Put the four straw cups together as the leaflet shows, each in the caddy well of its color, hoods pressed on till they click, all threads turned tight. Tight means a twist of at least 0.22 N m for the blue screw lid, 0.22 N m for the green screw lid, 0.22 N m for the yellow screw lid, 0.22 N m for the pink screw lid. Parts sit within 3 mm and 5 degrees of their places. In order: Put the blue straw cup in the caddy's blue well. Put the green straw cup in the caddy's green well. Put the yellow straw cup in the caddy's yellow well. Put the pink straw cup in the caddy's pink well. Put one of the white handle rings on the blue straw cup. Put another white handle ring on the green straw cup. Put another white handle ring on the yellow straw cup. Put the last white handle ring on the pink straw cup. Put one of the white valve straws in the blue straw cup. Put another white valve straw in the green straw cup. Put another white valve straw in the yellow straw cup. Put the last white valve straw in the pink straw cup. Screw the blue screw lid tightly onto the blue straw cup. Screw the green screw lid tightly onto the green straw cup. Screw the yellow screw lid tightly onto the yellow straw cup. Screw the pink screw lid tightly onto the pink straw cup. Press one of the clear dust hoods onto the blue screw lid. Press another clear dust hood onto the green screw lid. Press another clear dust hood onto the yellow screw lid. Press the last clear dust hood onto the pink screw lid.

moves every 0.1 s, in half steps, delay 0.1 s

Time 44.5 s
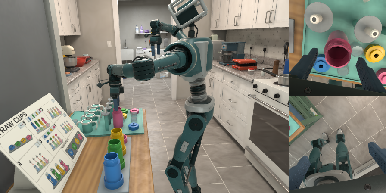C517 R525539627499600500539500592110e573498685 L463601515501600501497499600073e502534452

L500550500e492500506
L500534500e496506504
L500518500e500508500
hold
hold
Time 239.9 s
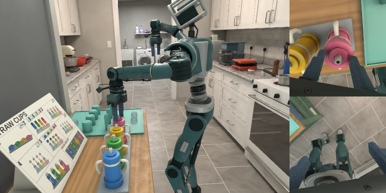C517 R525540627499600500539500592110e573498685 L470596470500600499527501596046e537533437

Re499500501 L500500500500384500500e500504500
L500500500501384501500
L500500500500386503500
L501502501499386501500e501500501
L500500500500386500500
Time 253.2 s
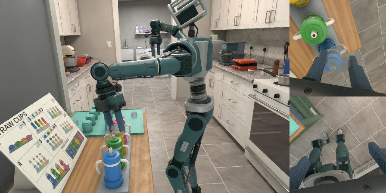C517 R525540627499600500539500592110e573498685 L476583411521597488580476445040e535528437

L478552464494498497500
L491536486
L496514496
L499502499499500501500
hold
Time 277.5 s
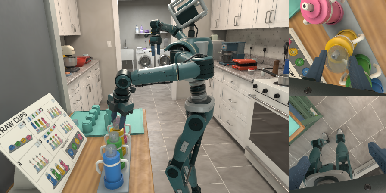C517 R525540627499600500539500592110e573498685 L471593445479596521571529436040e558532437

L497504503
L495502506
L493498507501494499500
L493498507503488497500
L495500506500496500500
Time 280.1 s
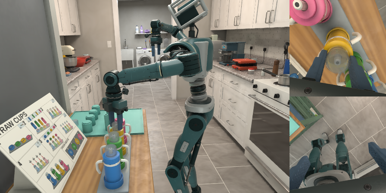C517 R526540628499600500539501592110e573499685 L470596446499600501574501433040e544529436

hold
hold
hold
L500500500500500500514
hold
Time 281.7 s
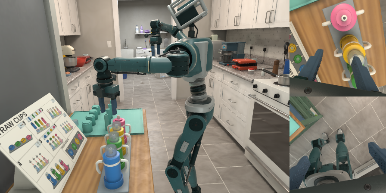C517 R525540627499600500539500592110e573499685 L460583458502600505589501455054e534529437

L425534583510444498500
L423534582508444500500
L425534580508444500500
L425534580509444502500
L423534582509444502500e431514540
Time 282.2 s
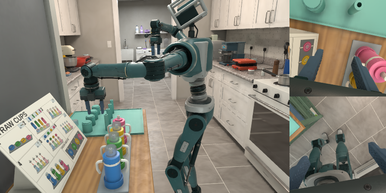C517 R525539627499600500539500592110e573499685 L440592480500599514600499505054e512533445

L423534582509444502500e434510546
L422532580509444505500
L422534577509444505500
L423534576507444507500
L422534577506444508500
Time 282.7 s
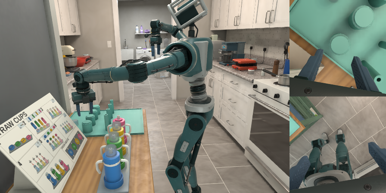C517 R525540627499600500539500592110e573498685 L419601501489598519584499554054e495538458

L422534577508444510500
L423534576508444510500
L427536572506446508500
L440536557503456508500
L457532539502470507500
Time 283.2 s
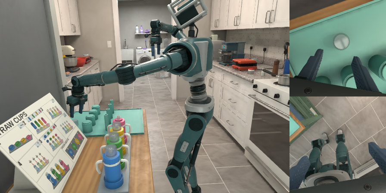C517 R525539627499600500539500592110e573498685 L399610522475596516548498588054e481544478

L477520517499484504500
L492506503
hold
hold
hold
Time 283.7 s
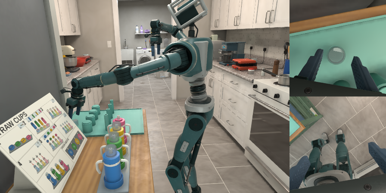C517 R525539627499600500539500592110e573498685 L395614525471595513538499592054e477547486

hold
hold
L499500499
hold
L500500500
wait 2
L499516499
L497532500
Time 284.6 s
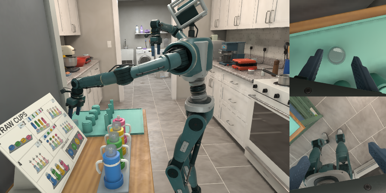C517 R525539627499600500539500592110e573498685 L395614525471595513538499592054e477547486

L499544501501500499500
L500544500
L500536500
L500524500
L500512500
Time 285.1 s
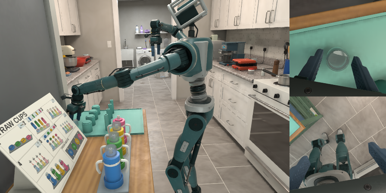C517 R525539627499600500539500592110e573498685 L395623525472595513538498592054e477551490

hold
L500502500
hold
L500500500500500500471
hold
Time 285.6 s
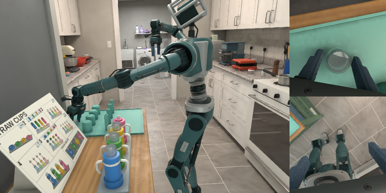C517 R525539627499600500539500592110e573498685 L395625525472595513538499592054e477552490

hold
hold
hold
hold
L507470495
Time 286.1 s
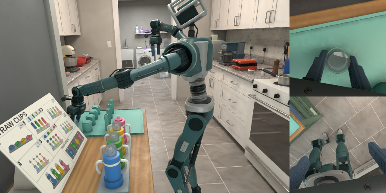C517 R525539627499600500539500592110e573498685 L395625525472595513538499592040e477552490

L515438489503500500500e508462453
L534424471504500498500
L556430456506500497500
L572440444508500497500
L581452441510500495500
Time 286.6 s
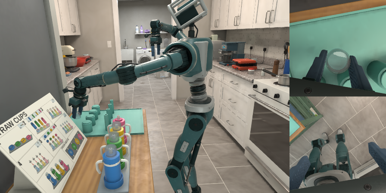C517 R525540627499600500539501592110e573498685 L402611520472595515538496592040e482544475

L583456438510500495500
L583460438508500494500
L583462438508502494500
L585460436510502495500
L585460436510500495500
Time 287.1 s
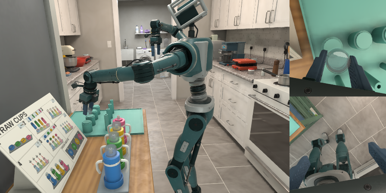C517 R525540627499600500539500592110e573498685 L426598502476594524538487592040e501537452

L583460435510500495500
L585460436510500495500
L585460436510500495500e597480464
L585460436510502495500e598488473
L585464436510502495500e598488481
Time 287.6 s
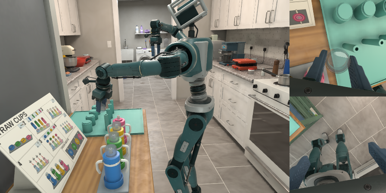C517 R525539627499600500539500592110e573498685 L448588485478592532537478590040e527530439

L585478434508500494500e594486488
L582498437507500495500e592492494
L560526455507502498500
L534546474504502498500
L512536489
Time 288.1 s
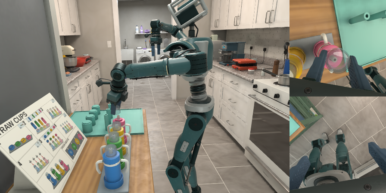C517 R525539627499600500539500592110e573498685 L467586471481590538537471588040e551528436

hold
hold
L501500499
hold
L499508499501498499500
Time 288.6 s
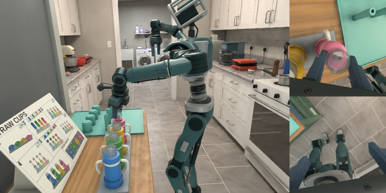C517 R525539627499600500539500592110e573498685 L468591469482591538537470588040e552527436

L499516499
L500514500
L500508500
L502504504
L503502508
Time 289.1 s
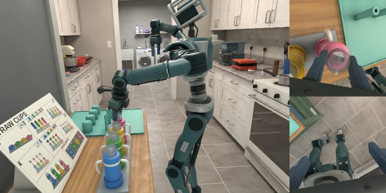C517 R525539627499600500539500592110e573498685 L468593469482590539536469588040e551528436

L505500510499492499500
L503498508499488499500
L503498506500498500500
L500502503501510501500
hold
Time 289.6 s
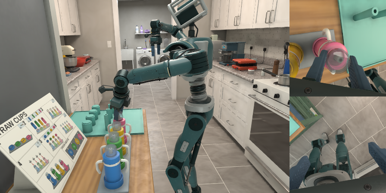C517 R525539627499600500539500592110e573498685 L469593471481591538533470589040e552527436

L500504500499504501500
L500506500486500506500
L500508500471500511500
L500506500465500514500e506484503
L500506497467500513500
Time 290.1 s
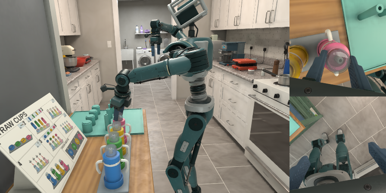C517 R525539627499600500539500592110e573498685 L469595471477594526538484591040e552525436

L500504497479500508500
hold
hold
L500500500
hold
hold
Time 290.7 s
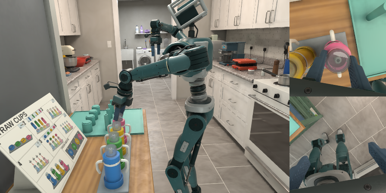C517 R525539627499600500539500592110e573498685 L469596471472595514538498592040e552523437

hold
hold
L501500501
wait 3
L500510500
L500518500
L501522501500500500500
L500526500
hold
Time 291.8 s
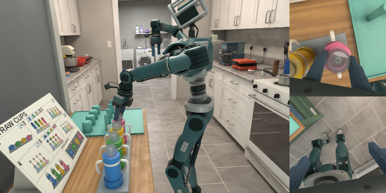C517 R526539628499600500539501592110e573498685 L469596471470594514538499593040e552523437

L503522500
L503512500
L503502500
L501500501
hold
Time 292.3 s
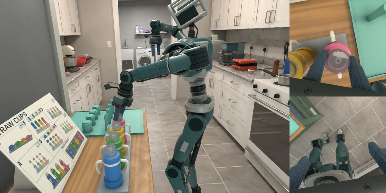C517 R525540627499600500539500592110e573499685 L469596471471595514538498593040e552523437

hold
hold
L500500500501500499514
hold
hold
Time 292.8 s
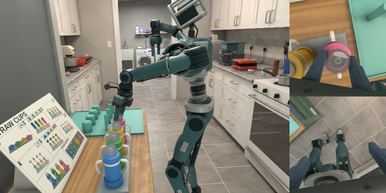C517 R525539627499600500539500592110e573498685 L469596471471595514538498593046e552523437

L500500500
hold
hold
L500470500e508508500
L503440500499500499500
L520422508494500489500
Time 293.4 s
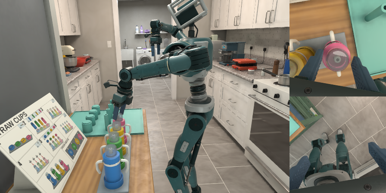C517 R525539627499600500539500592110e573498685 L469592471471595514538498593054e553524437

L539416516490500478500
L549412523489500471500
L554420524487500469500
L546436520487500472500e465498500
L536456517490500478500e465506500
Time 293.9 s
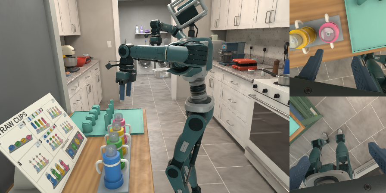C517 R525540627499600500539500592110e573498685 L480570476492600504538499593054e551521437

L519478509496500486500e479504500
L507492504
hold
hold
hold
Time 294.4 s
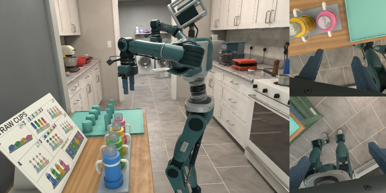C517 R525539627499600500539500592110e573498685 L484566477500600502538499592054e547521437

hold
hold
hold
hold
hold
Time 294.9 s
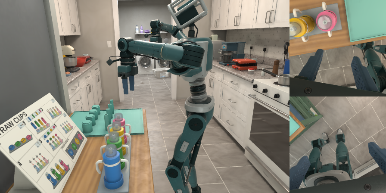C517 R525539627499600500539500592110e573498685 L484566477500600502538498592054e547521437

done
